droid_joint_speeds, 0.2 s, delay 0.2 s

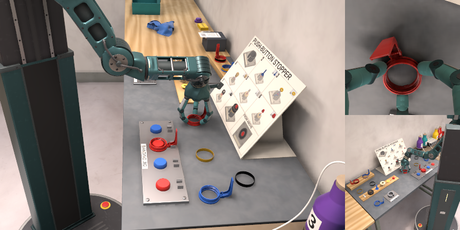R joints -63 22 64 39 -73 104, 221 425 820, 0 0 -100, 67 -74 0, 50, tips 0 -33 152, 28 16 152, -29 17 152. Torso joints 774. Base. Camera 905 -339 1486, -61 58 -54, 66 75 5

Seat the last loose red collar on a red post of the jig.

[0.00, -0.04, 0.26, -0.04, -0.18, 0.15, 0.77, 0.000, 0.000, 0.000, 0.000, 0.000, 0.000, 0.000, 0.000, 0.000, 0.000, 0.000, 0.000, 0.00]
